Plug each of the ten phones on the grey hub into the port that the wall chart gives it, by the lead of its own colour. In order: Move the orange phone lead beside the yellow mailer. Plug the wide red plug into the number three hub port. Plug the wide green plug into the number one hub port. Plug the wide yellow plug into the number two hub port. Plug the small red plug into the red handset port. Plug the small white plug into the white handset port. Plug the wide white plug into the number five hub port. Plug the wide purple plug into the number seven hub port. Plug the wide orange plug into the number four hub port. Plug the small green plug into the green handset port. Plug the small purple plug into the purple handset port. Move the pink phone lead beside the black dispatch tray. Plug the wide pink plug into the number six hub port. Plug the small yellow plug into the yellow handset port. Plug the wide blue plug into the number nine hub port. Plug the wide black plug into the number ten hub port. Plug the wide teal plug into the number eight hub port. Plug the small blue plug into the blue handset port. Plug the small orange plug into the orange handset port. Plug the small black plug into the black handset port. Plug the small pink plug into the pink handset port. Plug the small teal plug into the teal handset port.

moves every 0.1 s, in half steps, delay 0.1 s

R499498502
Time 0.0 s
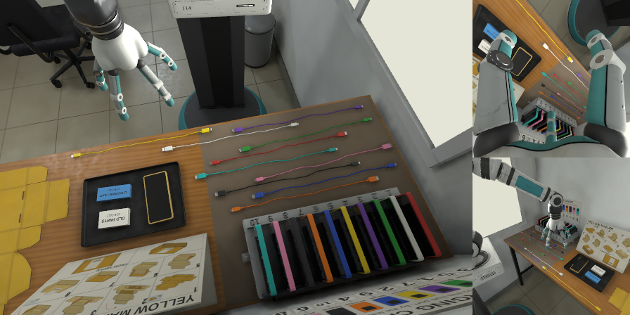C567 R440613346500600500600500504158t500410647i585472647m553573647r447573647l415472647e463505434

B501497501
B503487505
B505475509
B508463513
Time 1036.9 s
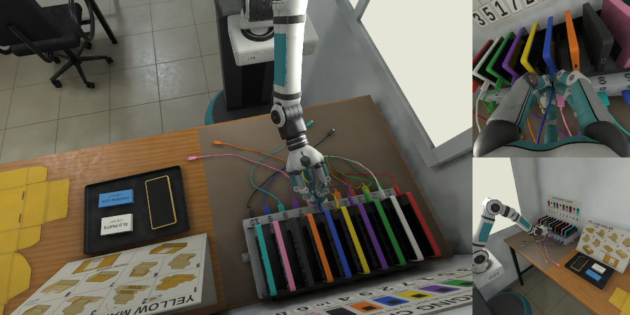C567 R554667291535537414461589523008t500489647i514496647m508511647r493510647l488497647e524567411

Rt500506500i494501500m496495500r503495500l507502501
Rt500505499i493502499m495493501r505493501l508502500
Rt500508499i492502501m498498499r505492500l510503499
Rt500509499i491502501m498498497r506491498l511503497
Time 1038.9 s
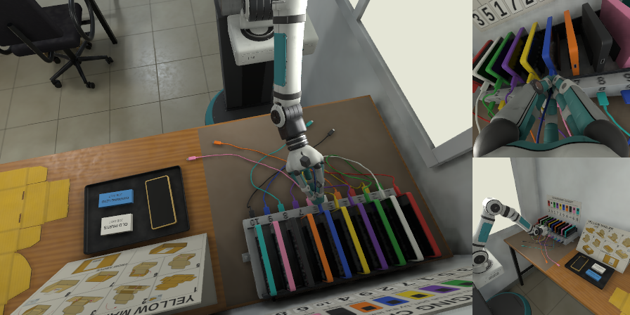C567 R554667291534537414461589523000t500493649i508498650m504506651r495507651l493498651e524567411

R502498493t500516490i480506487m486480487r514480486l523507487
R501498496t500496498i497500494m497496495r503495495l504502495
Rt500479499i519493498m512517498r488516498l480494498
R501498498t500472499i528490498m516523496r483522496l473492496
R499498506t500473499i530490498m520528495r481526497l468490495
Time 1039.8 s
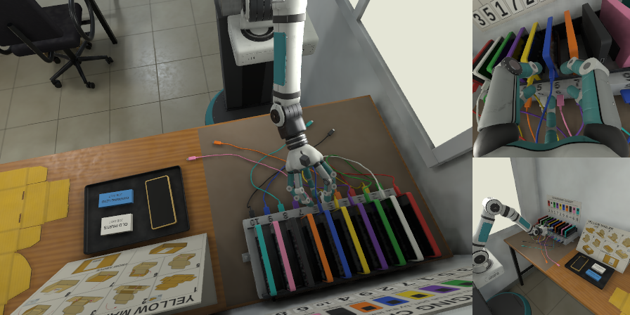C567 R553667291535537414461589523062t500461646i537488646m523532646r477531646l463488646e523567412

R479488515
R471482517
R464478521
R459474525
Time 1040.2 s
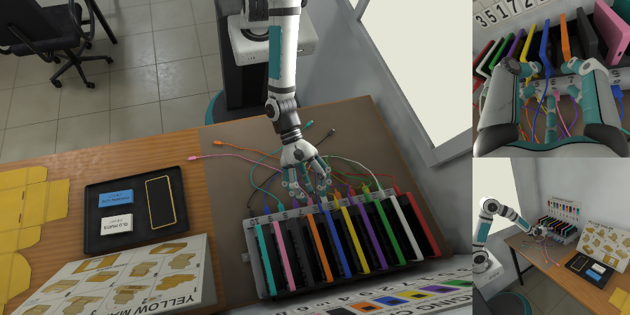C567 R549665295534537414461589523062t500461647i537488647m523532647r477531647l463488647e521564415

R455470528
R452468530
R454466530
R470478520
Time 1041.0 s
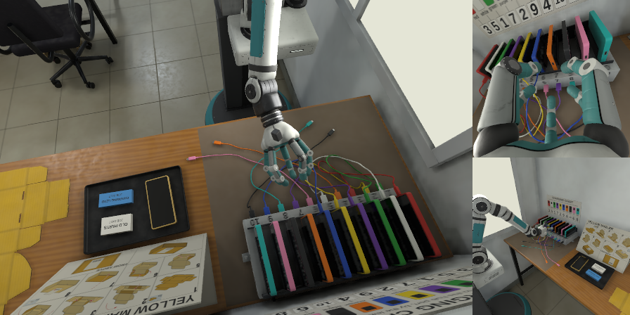C567 R536656303535537414461589523062t500461647i537488647m523532647r477531647l463488647e516559426

B499493500
B496482500
B493470500
B490459500
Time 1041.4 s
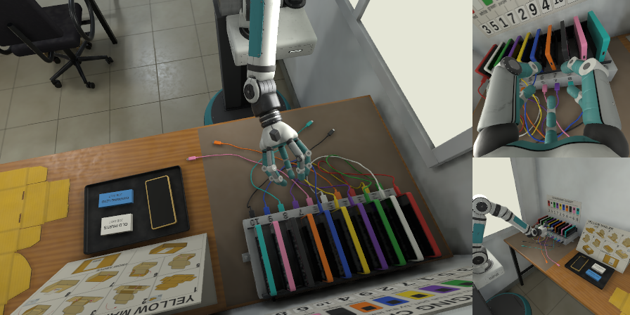C567 R533656303534537414460589523062t500461647i537488647m523532647r477531647l463488647e513559427

B488450500
B487444500
B486441500
B486441500
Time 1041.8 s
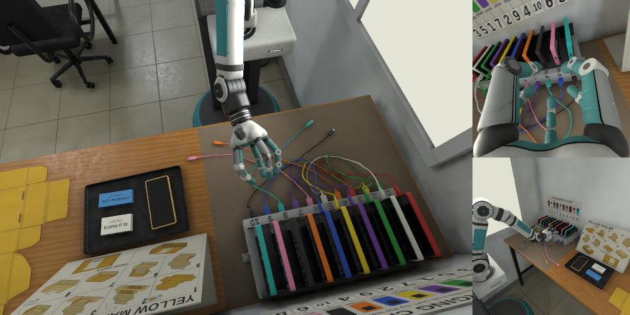C567 R508656304534537414461589523062t500461647i537488647m523532647r477531647l463488647e485559428

B487444500
B488449500
B490457500
B492468500
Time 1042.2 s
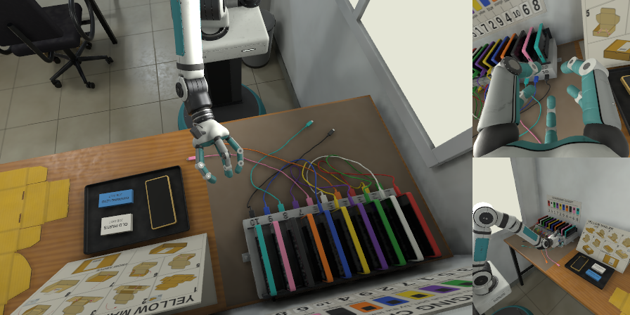C567 R483656305535537414461589523062t500461647i537488647m523532647r477531647l463488647e462559429

B495480500
B498491500
hold
hold
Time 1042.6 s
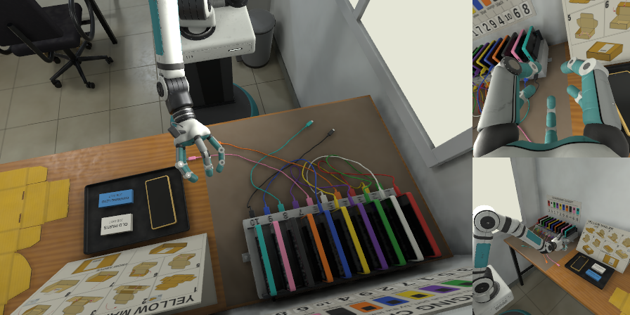C567 R475656305535537414461589523062t500461647i537488647m523532647r477531647l463488647e456559429

hold
hold
R498498507495492512500
R499500513490480527500
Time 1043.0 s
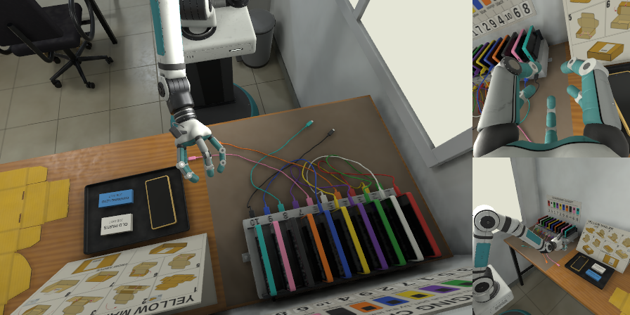C567 R476656305535537414459589522062t500461647i537488647m523532647r477531647l463488647e456559429

R500502518486470543500
R499502523482462552500
R500502527479456557500
R500502527478456559500
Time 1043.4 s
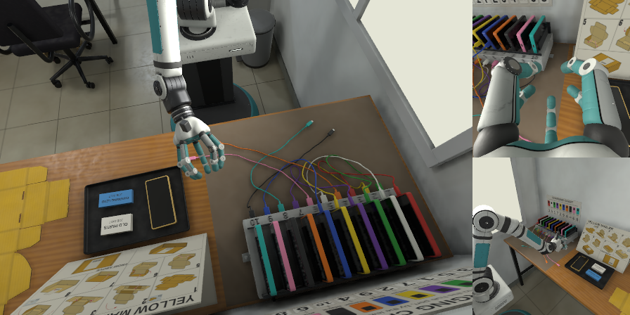C567 R476657309542540419429571498062t500461647i537488647m523532647r477531647l463488647e455558431

R500502525475454558500
R502504524475452556500
R502504524475452556500
R502504524475452556500
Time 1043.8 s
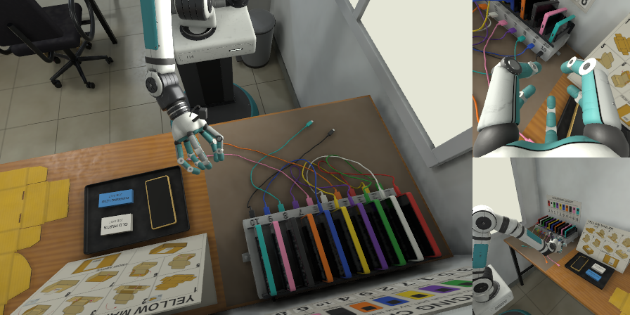C567 R477658314550545426414536465062t500461647i537488647m523532647r477531647l463488647e454558432

R502504524474450554500
R500504525474450552500
R499506523473448550500
R501508522473446550500
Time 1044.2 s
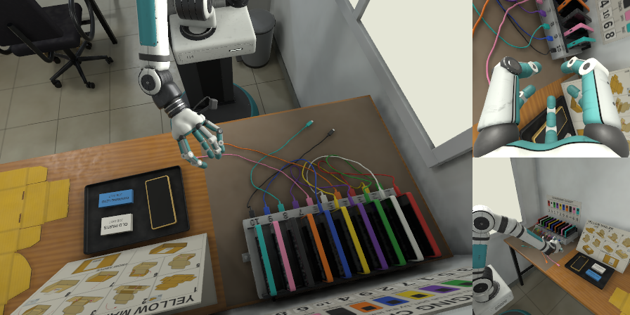C567 R478660320555554437432486428062t500461647i537488647m523532647r477531647l463488647e454557434

R501508522475446547500
R501508522474446546500
R501510522474444546500
R503510520474442546500
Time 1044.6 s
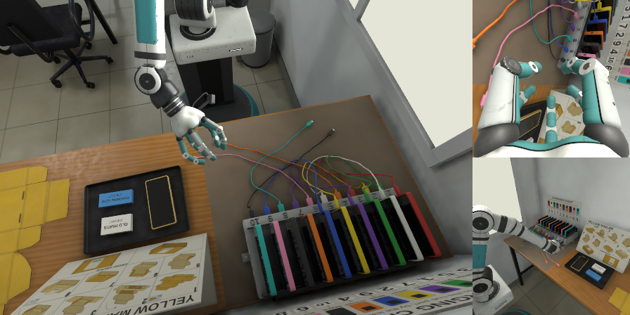C567 R478663325558564449477452415062t500461647i537488647m523532647r477531647l463488647e454557434

R502510518474440544500
R502512518475440541500
R502512518475440541500
R502510518477438541500
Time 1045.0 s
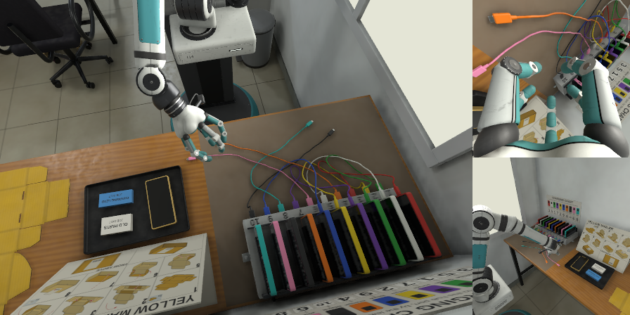C567 R479665329556572460526439425062t500461647i537488647m523532647r477531647l463488647e454557433

R503510520479436538500
R502512518478436536500
R502512518480434536500
R502512518482434535500
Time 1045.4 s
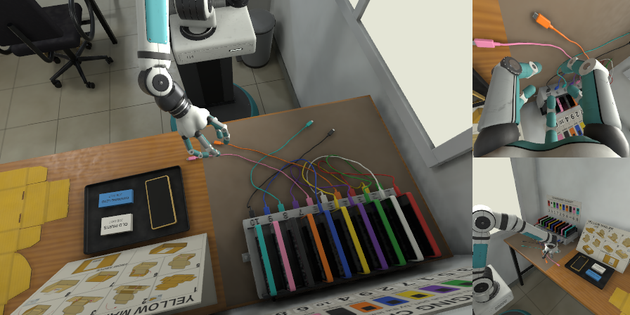C567 R480669333550582472572443461062t500461647i537488647m523532647r477531647l463488647e455557433

R502512516481434533500
R504514516483432531500
R504514516485430531500
R502514516487430530500
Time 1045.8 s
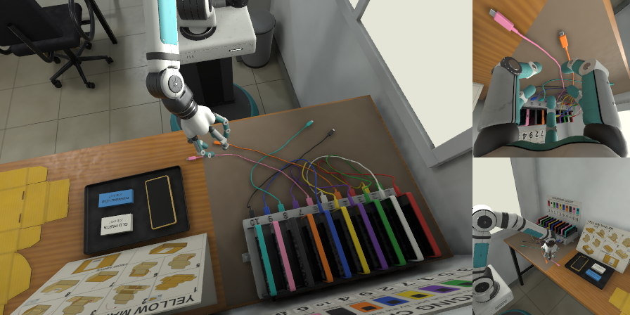C567 R480672337537591484592466518062t500461647i537488647m523532647r477531647l463488647e458558431

R502512518489430530500
R502512518491430529500
R504512516492436527500
R503512514495442522500
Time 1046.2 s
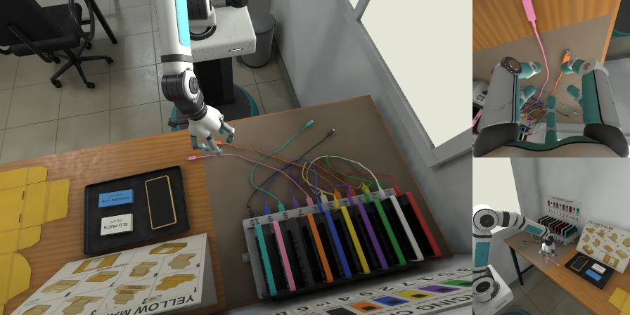C567 R480675340524597492578486561062t500461647i537488647m523532647r477531647l463488647e460558430

R501512514498454517500
R501512514501468512500
R500510516502482508500
R499510515
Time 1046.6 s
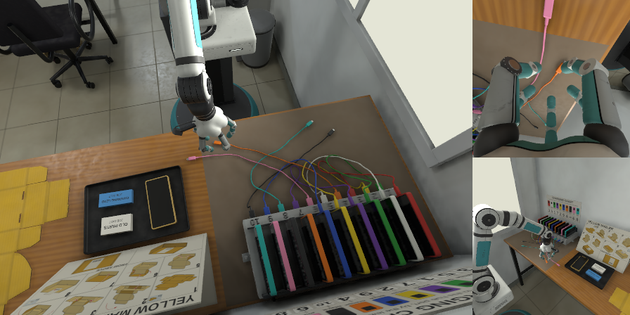C567 R481679343512599497551496586062t500461647i537488647m523532647r477531647l463488647e462559429

hold
hold
hold
R499498502
hold
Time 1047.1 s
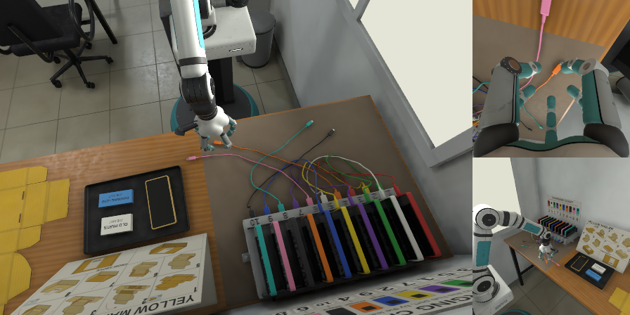C567 R481680345511599497550496587062t500461647i537488647m523532647r477531647l463488647e462559429

hold
R507512502
R514524505500500498500
R514524505
R509518504
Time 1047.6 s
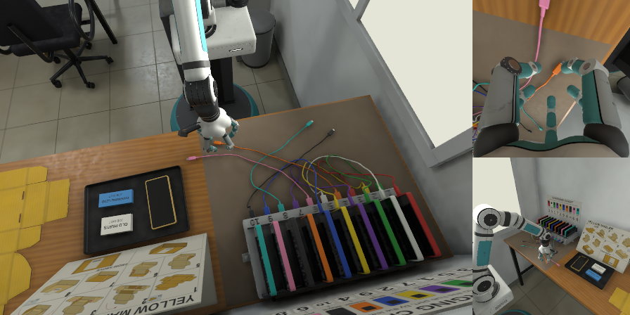C567 R483684345512599497550496586062t500461647i537488647m523532647r477531647l463488647e463560427

R505520503500498500500
R500522502
R498520500
R499516502
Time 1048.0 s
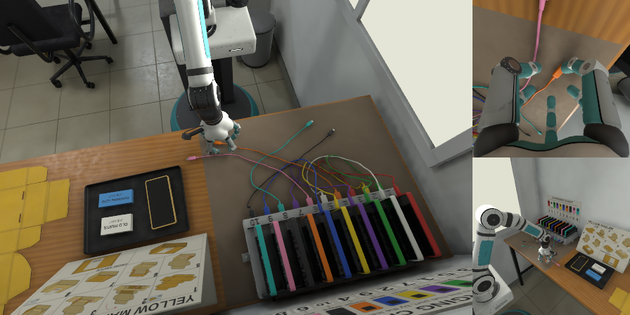C567 R484688345512599498549496587062t500461647i537489646m523532647r477531647l463488647e464561424

R500512502
Ri500499501
hold
R500508502i500499502
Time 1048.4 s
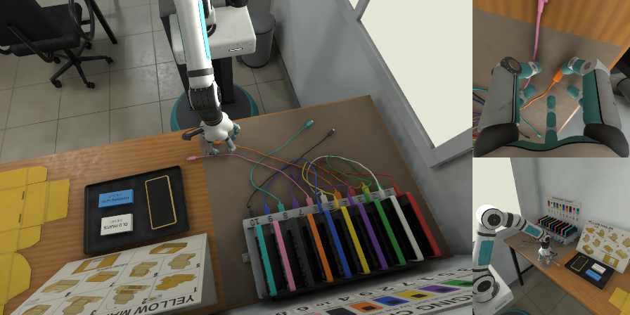C567 R484689345511599498549497587062t500461647i537489645m523532647r477531647l463488647e464561424

Rt500502500i501499502m499498500r501498500l502501500
R502508501500500498500t500505500i498500502m497495500r503496500l505502500
R502510501500500502500t500505500r503496500
R502510501501502504500t500505500m496495500r503496500l505502500
R504510501503502503500t500505500i497500501m496495500r503495500l505502500
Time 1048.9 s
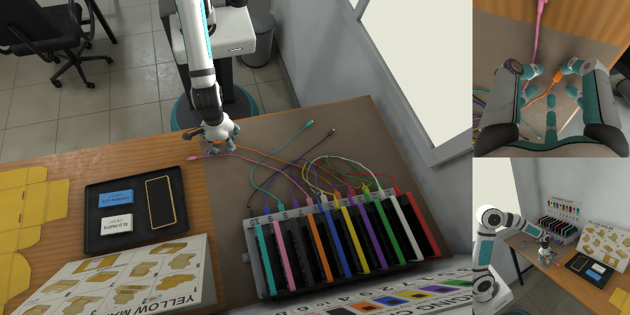C567 R484689345508600498550498587052t500466647i536489646m520527647r480527647l468490647e465561423

R504510501503500503500t500505500m496495500r503496500l505501500
R502510501500500502500t500505500i497501501m496495500r503495500l505501500
R502510501500500502500t500505500m496495500r503495500l505501500
R502510501501500504500t500505500m496495500r503495500l505502500
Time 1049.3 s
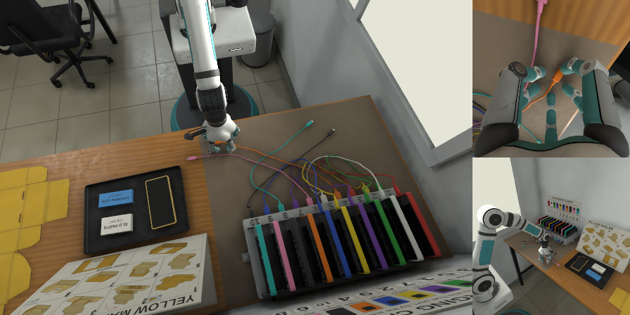C567 R484690345503600499550499586039t500472647i536489646m516521647r483522647l473491647e466562422

R502512501501500504500t500505500i497501501m496495500r504495500l505502500
R502510501500500502500t500505500m496495500r504495500l505502500
R502510501t500505500m496495500r504495500l505502500
Rt500505500m496495500r504495500l505502500
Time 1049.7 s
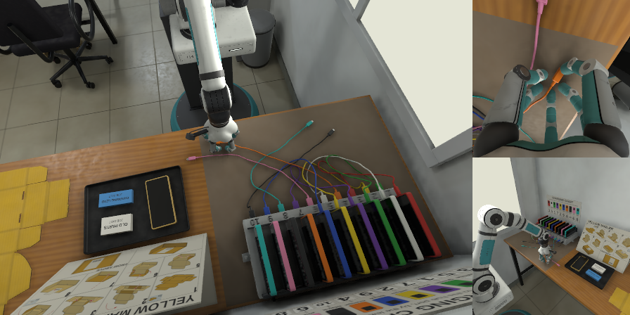C567 R484690345499600500550501586027t500477647i536489646m512517647r487517647l478493647e467562422

Rt500505500m496494499r504495499l506502500
Rt500505500i501499501m496494499r504495499l506502500
Rt500505500m496494499r504495499l506502499
Rt500505500m497495500r503496500l506502500
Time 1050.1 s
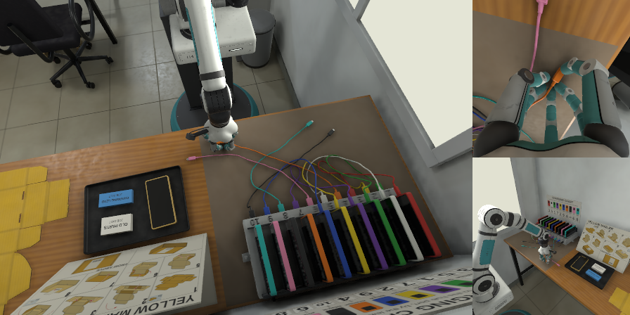C567 R484690345499600500550501586014t500483647i536489646m507510647r491512647l484495647e467563422

Rt500506500i502499501m497495500r503496500l506502500
Rt500506500m496494502r503496500l505501500
Rt500506499i502499501m495494501r504495499l507502499
Rt500506499r505493501l508503501
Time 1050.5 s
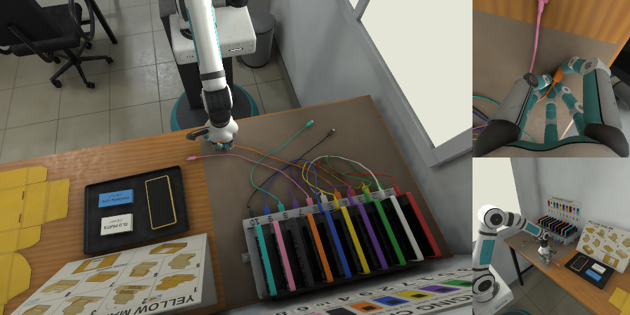C567 R484690345499600500550501587004t500489647i538488646m505505649r493509648l488496648e467563422

Rt500503498i500500501m496497498l509503500
Rt500508496i494502499m493492495r507491493l510503493
Rt500511494i488504497m488487491r508487488l514505488
Rt500512494i486504496m486486490r509486487l515505487
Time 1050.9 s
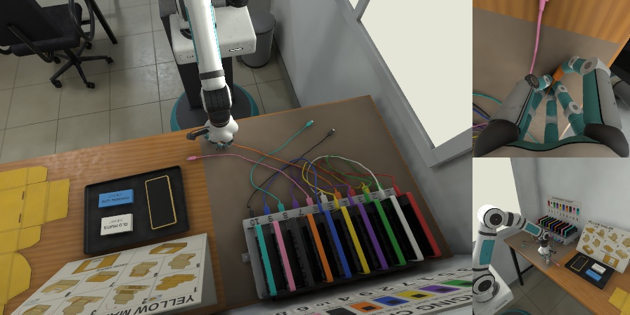C567 R485690345500600500550500587000t500491647i538488646m505503650r495508649l491497649e467562422

hold
Rr509486490l515504490
R499508502
R499506502
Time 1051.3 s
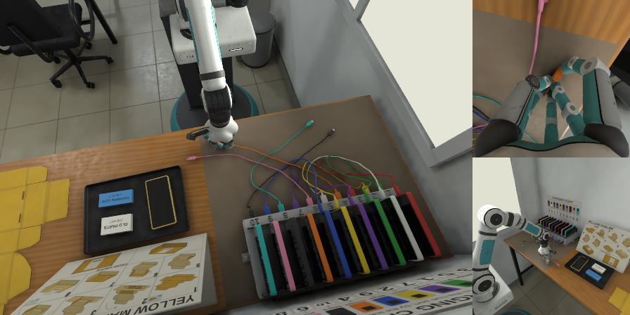C567 R484690345500600500550500586000t500491647i537488645m504502649r495508648l491497648e467563422

hold
R498504500
R498502500500500500500
R500492502501500506500
R500482502503500512500
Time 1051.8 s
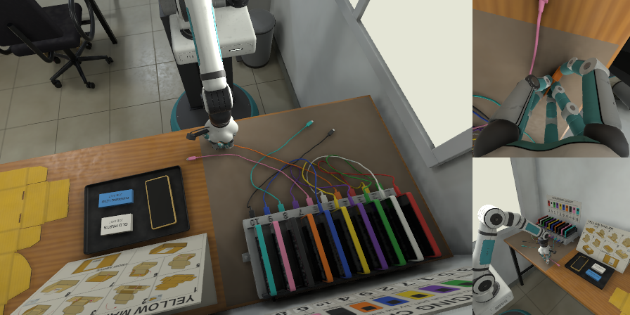C567 R485689345497600500550501586000t500491647i535488645m504502649r495508648l491497648e467563422

R500474502504500516500
R502470501504500517500
R502470500504500517500
R500474500504500516500
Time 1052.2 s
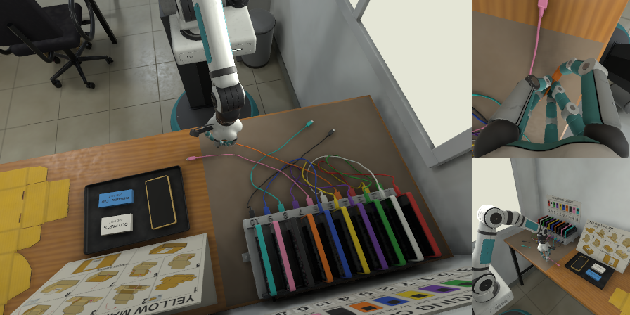C567 R485684345485599503550505587000t500491647i535488646m504502649r495508648l491497648e470563422

R498484500502500510500
hold
R499498502
hold
R498498500498500500500
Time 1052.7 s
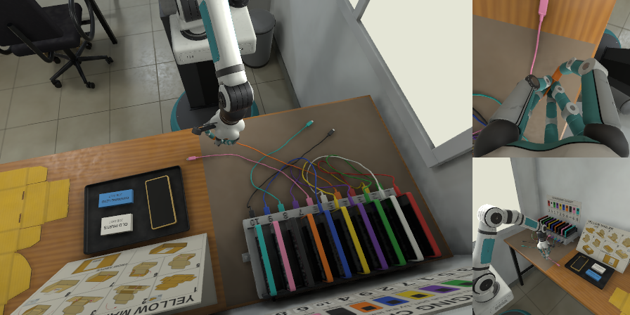C567 R485682345480598505550506587000t500491647i535488646m504502649r495508648l491497648e471563422

R501492496494496499500
R504484493487490497500
R507476488478486495500
R512470481473482492500
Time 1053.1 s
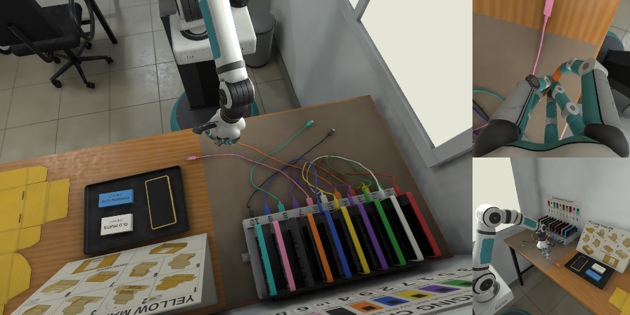C567 R486680344481598499547510588000t500491647i535488646m504502649r495508648l491497648e470562425

R515468478471478493500
R517472475471478493500
R520474472471478493500
R521476470471476493500
